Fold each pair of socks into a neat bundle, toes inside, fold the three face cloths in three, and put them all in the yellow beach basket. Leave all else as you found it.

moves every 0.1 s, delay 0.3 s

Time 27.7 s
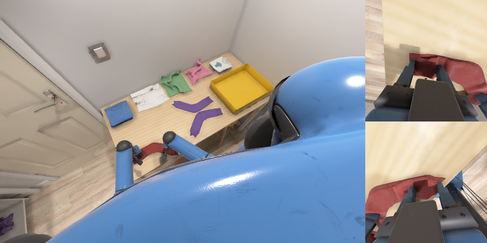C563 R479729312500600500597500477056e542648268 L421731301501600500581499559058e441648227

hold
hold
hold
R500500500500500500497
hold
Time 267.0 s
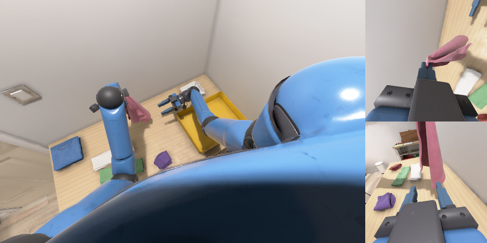C563 R460683364411527463460496592050e529636314 L421631354471573562532568434004e440641258

hold
hold
hold
R500499500
hold
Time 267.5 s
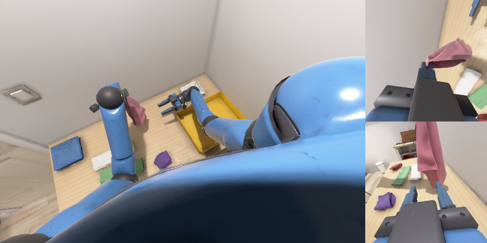C563 R460683364412527462459496591050e528636315 L421631354471573562532568434004e440641258

hold
hold
hold
hold
hold
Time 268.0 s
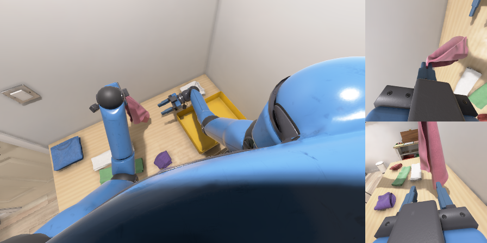C563 R460683364412527462459496591050e528636315 L421631354471573562532568434004e440641258

hold
hold
hold
hold
hold
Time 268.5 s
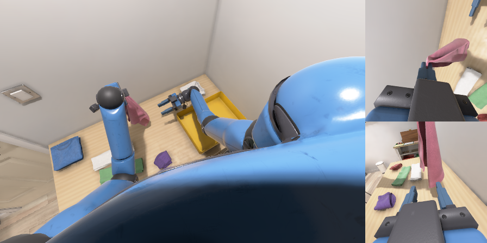C563 R460683364412527462459496591050e528636315 L421631354471573562532568434004e440641258

hold
hold
hold
hold
hold
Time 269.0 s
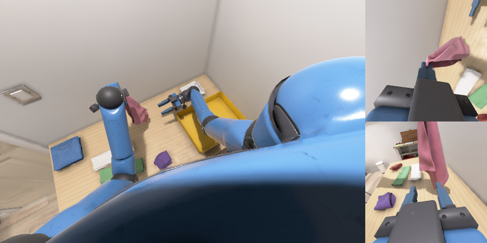C563 R460683364412527462459496591050e528636315 L421631354471573562532568434004e440641258

hold
hold
hold
hold
hold
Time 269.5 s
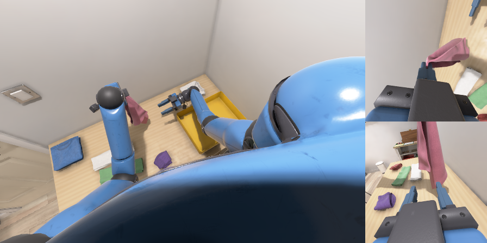C563 R460683364412527462459496591050e528636315 L421631354471573562532568434004e440641258

hold
hold
hold
hold
hold
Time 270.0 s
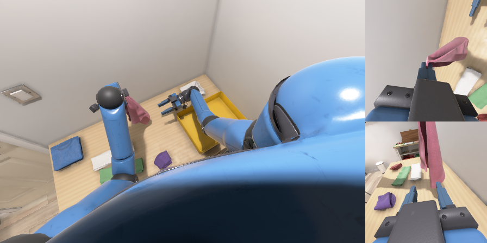C563 R460683364412527462459496591050e528636315 L421631354471573562532568434004e440641258

hold
hold
hold
hold
hold
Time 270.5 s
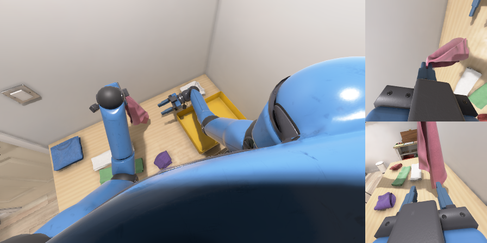C563 R460683364412527462459496591050e528636315 L421631354471573562532568434004e440641258

hold
hold
hold
hold
hold
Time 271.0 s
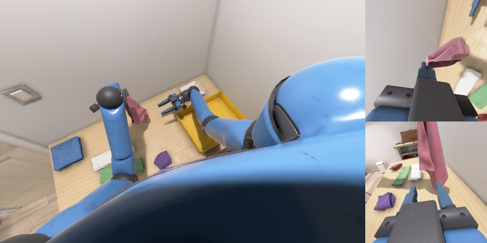C563 R460683364412527462459496591050e528636315 L421631354471573562532568434004e440641258

hold
hold
hold
hold
hold
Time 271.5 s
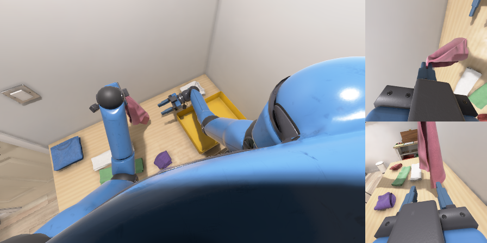C563 R460683364412527462459496591050e528636315 L421631354471573562532568434004e440641258

hold
hold
hold
hold
hold
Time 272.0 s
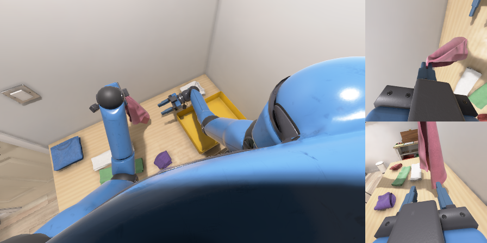C563 R460683364412527462459496591050e528636315 L421631354471573562532568434004e440641258

hold
hold
hold
hold
hold
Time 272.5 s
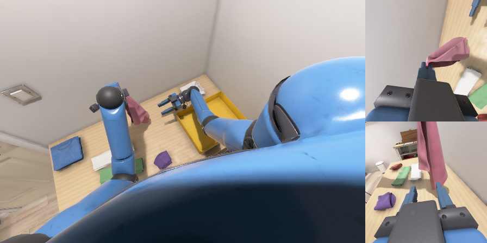C563 R460683364412527462459496591050e528636315 L421631354471573562532568434004e440641258

hold
hold
hold
hold
hold
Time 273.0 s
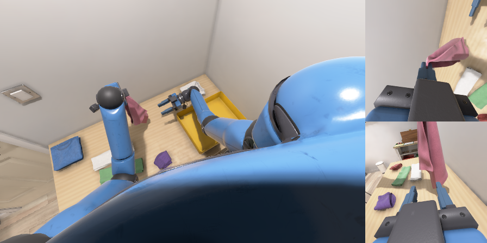C563 R460683364412527462459496591050e528636315 L421631354471573562532568434004e440641258

hold
hold
hold
hold
hold
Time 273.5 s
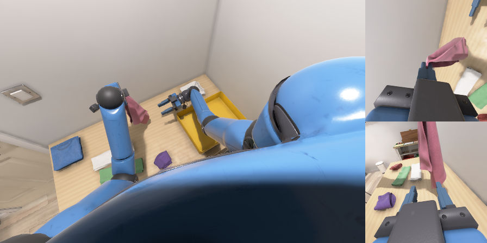C563 R460683364412527462459496591050e528636315 L421631354471573562532568434004e440641258

hold
hold
hold
hold
hold
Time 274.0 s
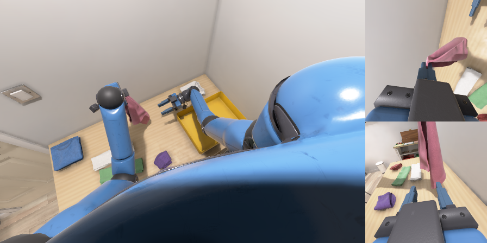C563 R460683364412527462459496591050e528636315 L421631354471573562532568434004e440641258

hold
hold
hold
hold
hold
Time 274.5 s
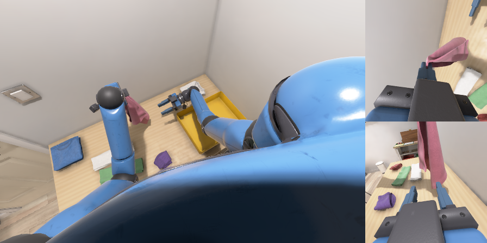C563 R460683364412527462459496591050e528636315 L421631354471573562532568434004e440641258

hold
hold
hold
hold
hold
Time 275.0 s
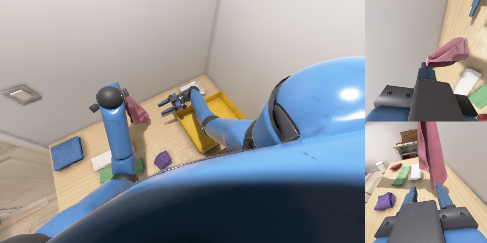C563 R460683364412527462459496591050e528636315 L421631354471573562532568434004e440641258

hold
hold
hold
hold
hold
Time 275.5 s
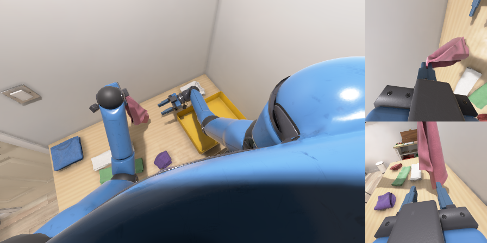C563 R460683364412527462459496591050e528636315 L421631354471573562532568434004e440641258

hold
hold
hold
hold
hold
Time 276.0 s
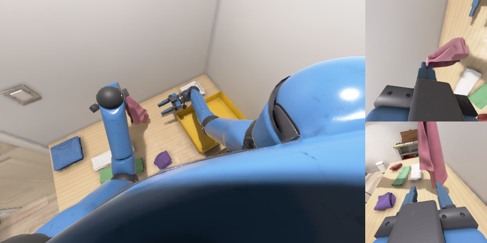C563 R460683364412527462459496591050e528636315 L421631354471573562532568434004e440641258

hold
hold
hold
hold
hold
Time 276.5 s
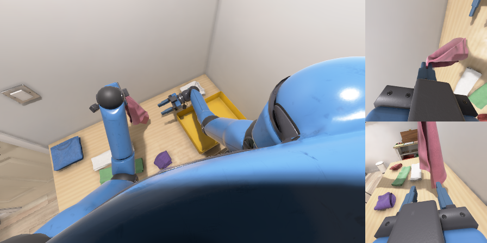C563 R460683364412527462459496591050e528636315 L421631354471573562532568434004e440641258

hold
hold
hold
R499499498 L501499498500502500500
R498499497500499500500 L501499498499503500500
R496498495 L501500497499505500500
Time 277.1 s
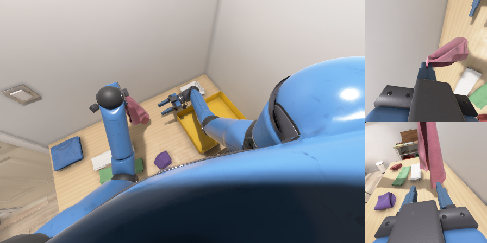C563 R460683364412527462459496591050e528636315 L421631354471573562532568434004e440641258

R495497493499498499500 L501500497499507500500
R495497492499498499500 L501499496500508500500
R495497492500498500500 L502499495500508500500
R495497490499498500500 L503500495499509500500
R494496490499497500500 L503500496499510499500
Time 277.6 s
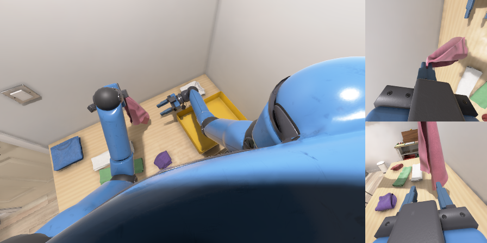C563 R458682361413527459457497590050e528637313 L421630352478574564524568430004e439642256

R494497491499497500500 L502500496500510499500
R494497492499497499500 L502500496501509500500
R494497491 L501499496501509500500
R494496491500498500500 L502499495501509500500
R496497492500498500500 L502499496501507500500
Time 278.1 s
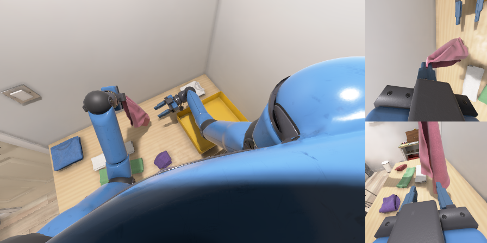C563 R455681357415527455453499588050e526638311 L422631350489574566513567427004e437643254

R497497494499498500500 L501500497501506500500
R497498495 L501500498500505500500
R497499497500499500500 L501500498500504501500
hold
R500499500
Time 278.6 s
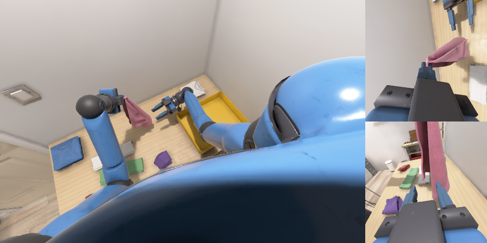C563 R452679353417527452450500586050e526638309 L423631348498573568503568427004e436643252

hold
hold
hold
hold
hold
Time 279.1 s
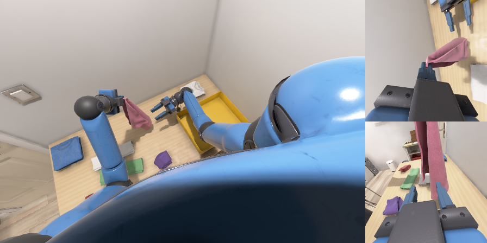C563 R452679352417527451449500586050e525638309 L423631348499573568500568427004e436643252

hold
hold
hold
hold
hold
